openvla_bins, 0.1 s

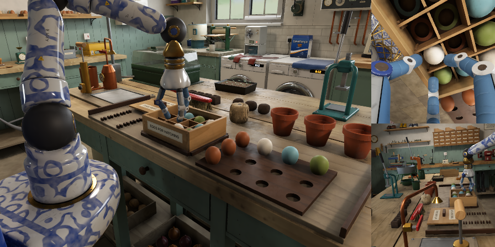R -29 -27 836, 2 93 38, 98 5 -18, 38, tips 0 -27 147, 23 13 146, -23 14 146. Base. Camera 386, -2 -93 -36

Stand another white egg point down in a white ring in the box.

134 130 132 128 131 122 68 128 128 128 128 128 128 128 128 128 128 128 128
